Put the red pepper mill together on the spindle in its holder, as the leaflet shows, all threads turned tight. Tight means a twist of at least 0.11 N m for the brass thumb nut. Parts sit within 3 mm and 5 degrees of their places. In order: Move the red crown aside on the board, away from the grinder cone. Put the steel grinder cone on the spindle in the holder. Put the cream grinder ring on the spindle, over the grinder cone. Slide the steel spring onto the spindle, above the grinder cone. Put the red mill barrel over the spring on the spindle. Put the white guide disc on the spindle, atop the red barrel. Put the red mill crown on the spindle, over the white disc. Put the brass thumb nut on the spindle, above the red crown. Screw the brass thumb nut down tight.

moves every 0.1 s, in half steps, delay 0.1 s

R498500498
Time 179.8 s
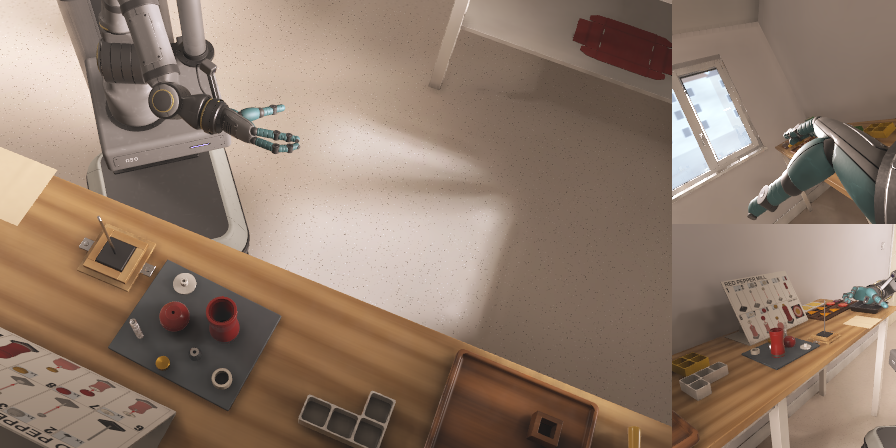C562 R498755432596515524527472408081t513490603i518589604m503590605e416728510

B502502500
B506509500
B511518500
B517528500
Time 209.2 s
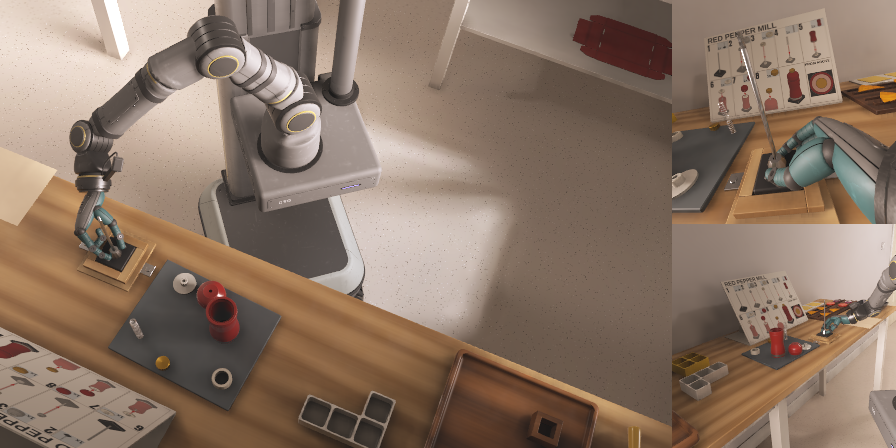C562 R418807393561556444433500426011t513523605i513556606m505537557e466738459

Rt500497500i500503500
Rt500494500i500507500m500500501
Rt499493499i500508499m500499503
Rm500500504
Rm500500504
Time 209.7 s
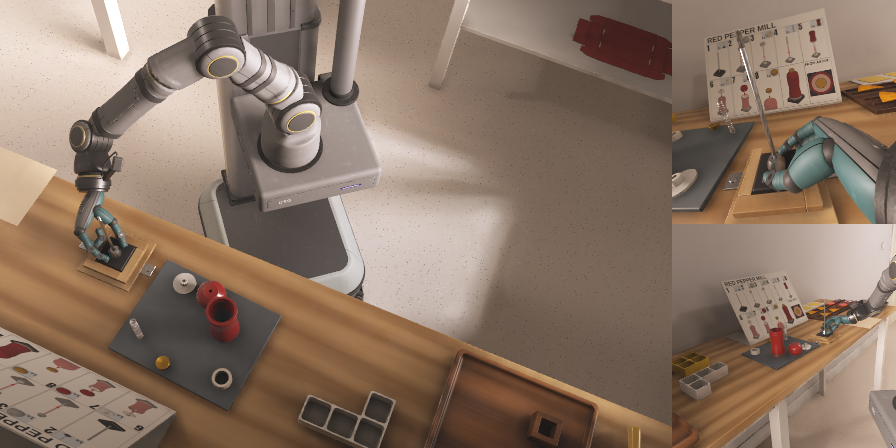C562 R418807393561556444432500426019t514517605i513561605m505536558e466738459

R500496498i500499500
R498484502t499500500i500501500m500500502
R492466507t500503500i500499500m500500501
R485436511500498500500t500502500i500501500
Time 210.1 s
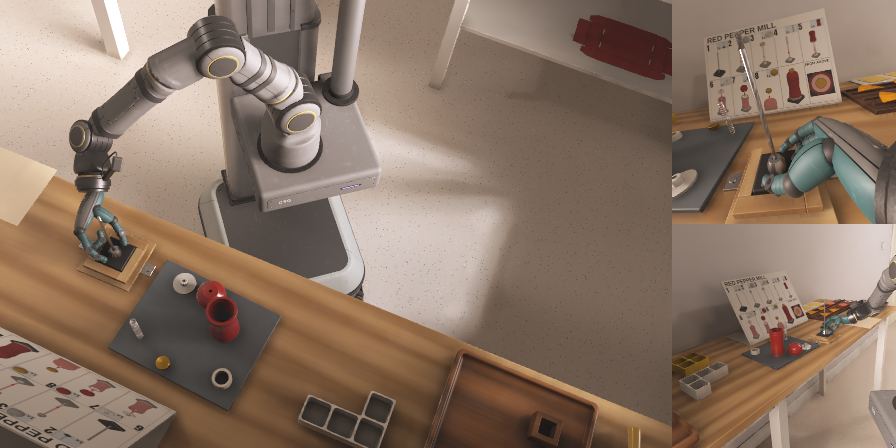C562 R417806393561556444432500426023t513515604i513564605m505536562e466738459

R483406513500494500500t500498500i500502500
R488382506500490500500t500495500i500504500
R502370492500488500500
R518370473500486500500
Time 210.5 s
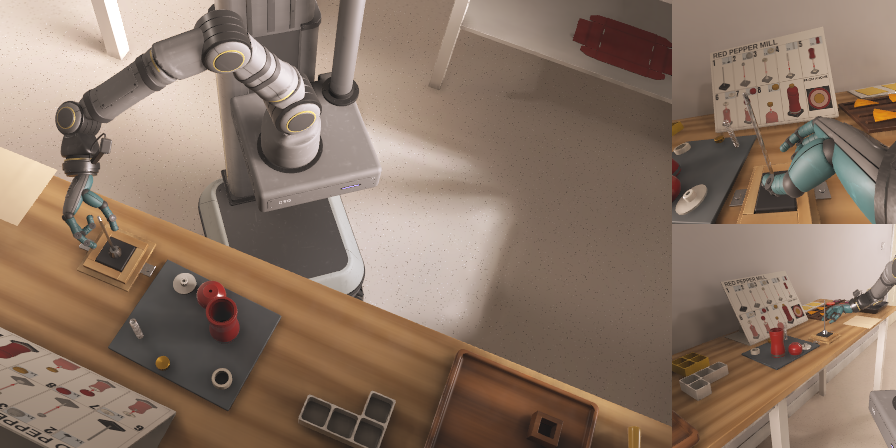C562 R415790395563556446435500424025t513514604i513566605m505536562e471735462

R532376456500486502500
R548390439500486500500
R562406426500486500500
R573432412500486500500
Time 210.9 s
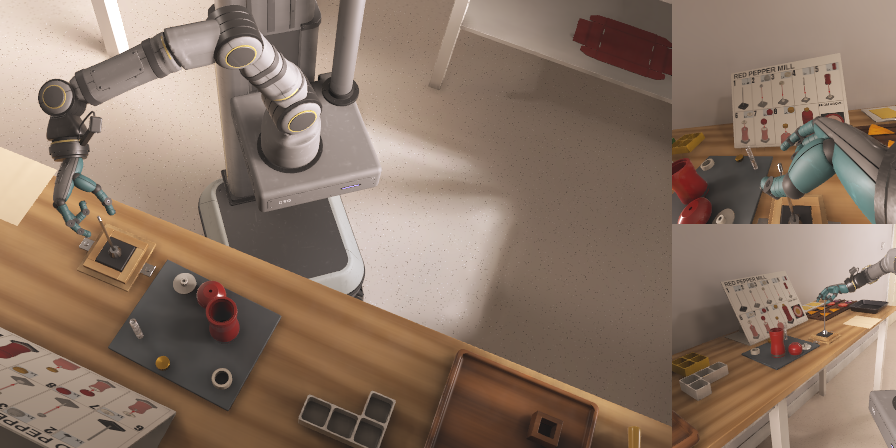C562 R419771389566557451441500419028t513512604i513568605m505536562e475733461

R581458403500486500500
R586490398500486500500
R587516396500488500500
R582542399500488500500
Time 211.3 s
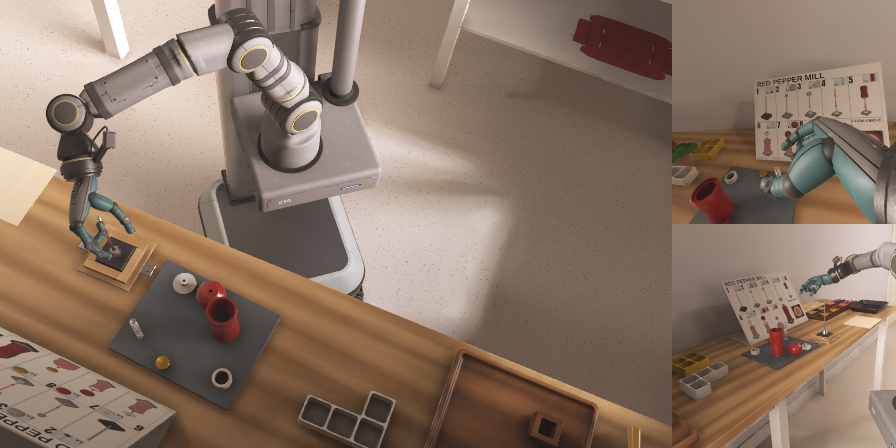C562 R433762373570557457448500415028t513512604i513568605m505536562e478732458

R577560404500488500500
R571576411500486502500
R568586415500486502500
R564596422500488500500
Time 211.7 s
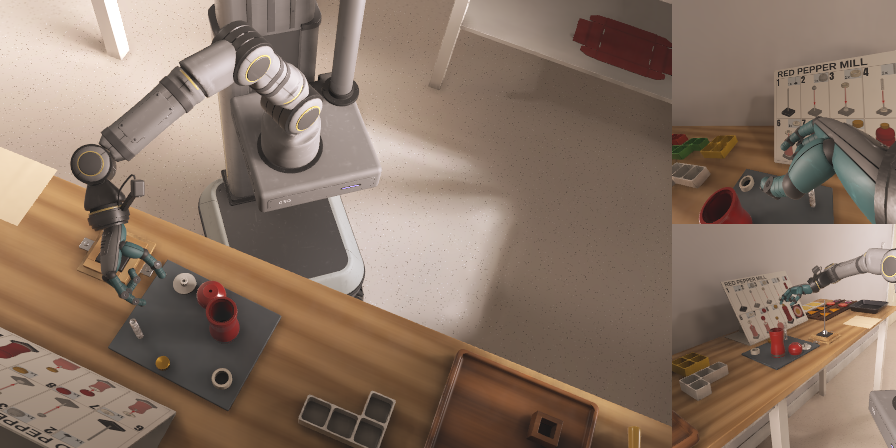C562 R446771357573557463455500411028t513512604i513568605m505536562e478734452

R559600427500490500500
R554606434
R548606439500496500500
R540594451
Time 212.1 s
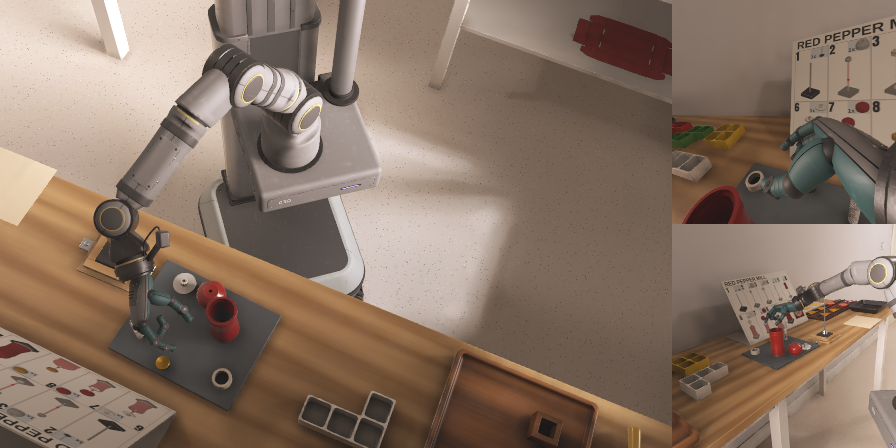C562 R457788344575557468461500408028t513512604i513568605m505536562e474740444

R529572463
R517542479
R508520492
hold
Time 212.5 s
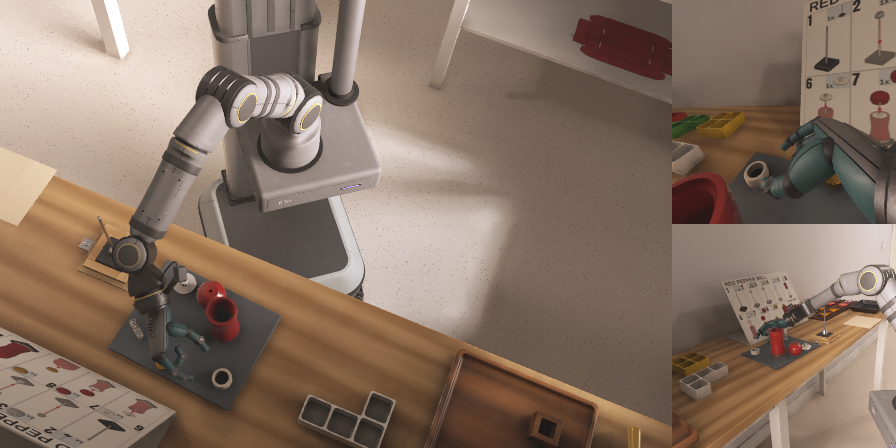C562 R463802337576557469462500408028t513512604i513568605m505536562e472745438

hold
hold
R512508494
R525518489
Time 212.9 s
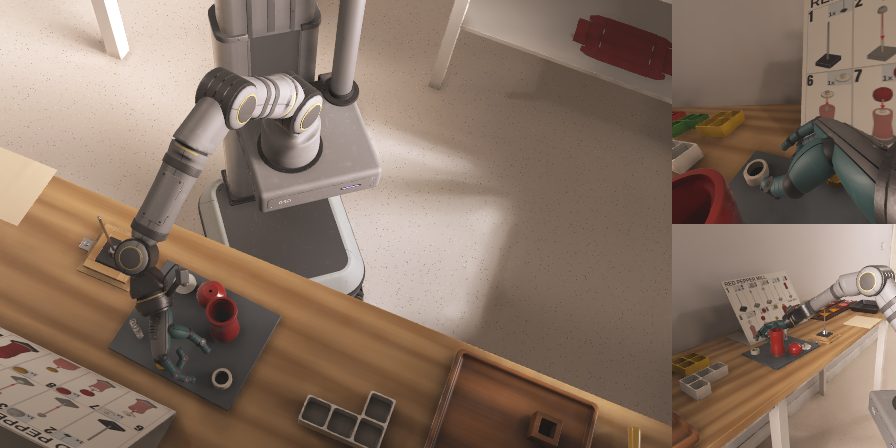C562 R463803337576557469462500408028t513512604i513568605m505536562e472745438

R541530482
R545536481
R539530482
R527522488t500503500i500497500
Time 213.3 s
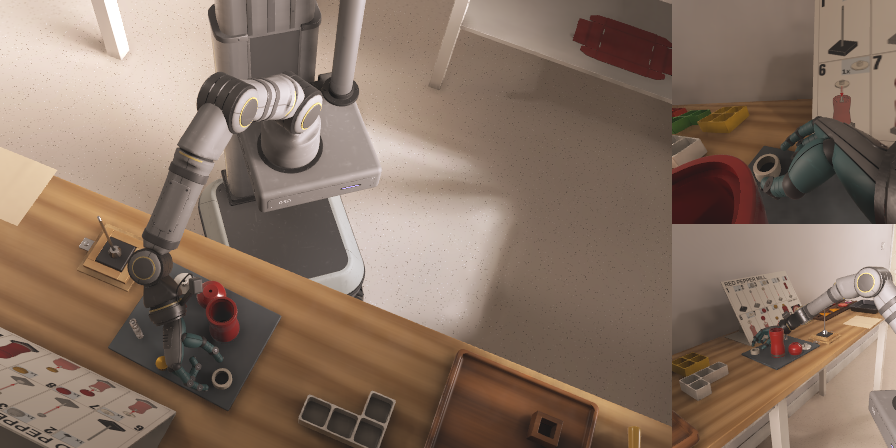C562 R470808334576557469462500408028t513512604i513568605m505536562e473746435

R516510493t500505500i500495500
R509506496t500505500
Rt500504500i500496500
Rt500503500i500496500
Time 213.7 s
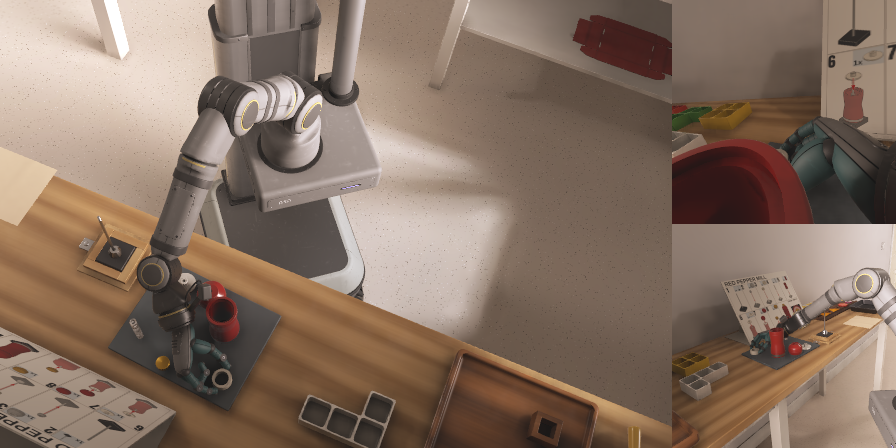C562 R472810333576557469462500408021t513516604i513563605m505536562e473747435

R500500500t500499500i500501500
Rt500503500i500497500m500500499
Rt500508499i501493499m500500498
R500498500t500510498i501490498m500500497
R500484500m500500497
R498464502t501510498i501490498m500500497
R483436511m500500497
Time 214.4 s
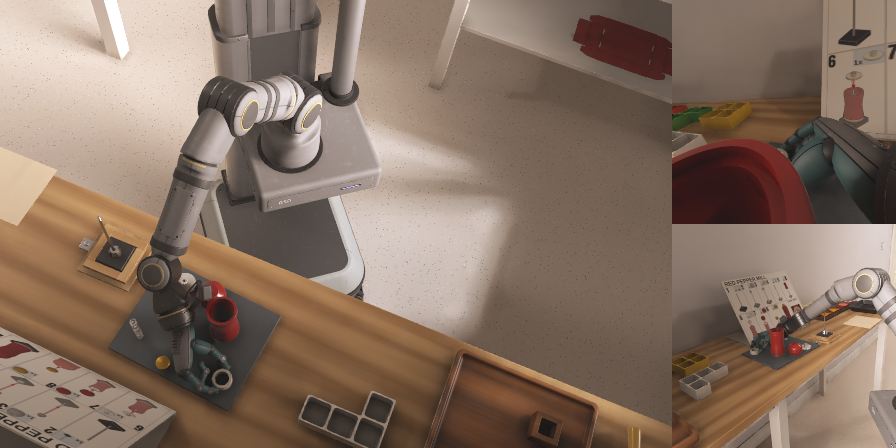C562 R472809333576557469462500408019t513518604i513561605m505536559e473747435

R464416523
R440410540500504500500m500500497
R423412552500508500500
R410422564500514500500
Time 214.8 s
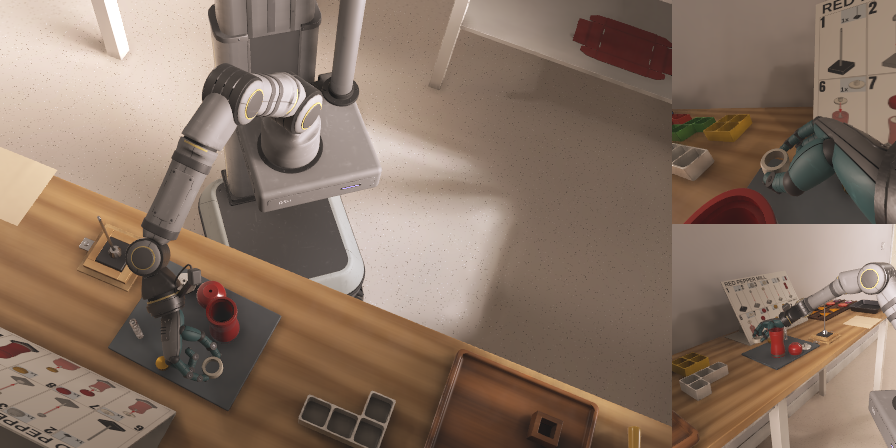C562 R467797336575557468461500408019t513518604i513561605m505537556e475742439

R407428569500516500500m500501498
R405436575500518500500
R404442579500520500500
R404446583500520500500
